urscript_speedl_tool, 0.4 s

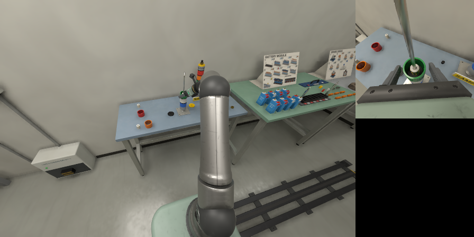R 44 488 774, -60 64 48, 64 1 77, 74. Base. Camera 1396, 0 69 72, 100 0 0

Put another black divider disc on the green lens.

speedl(in_tool([-0.028, -0.005, -0.042, -0.01, 0.00, 0.00]), a=5)
rq_move(82)
set_base([0.000, 0.000, 0.000])
